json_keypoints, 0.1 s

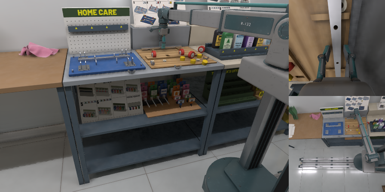R 241 -847 834, 0 0 -100, 2 -100 0, 40. Base. Camera 744 518 1202, -23 -84 -49, -97 25 1
{"arm": {"points": [240.9, -847.1, 954.1, 240.0, -817.2, 834.0, 241.3, -877.2, 834.1]}, "base": [0.0, 0.0, 0.000]}

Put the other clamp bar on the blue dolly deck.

{"arm": {"points": [240.8, -846.9, 953.2, 240.4, -837.0, 833.2, 240.8, -857.0, 833.2]}}
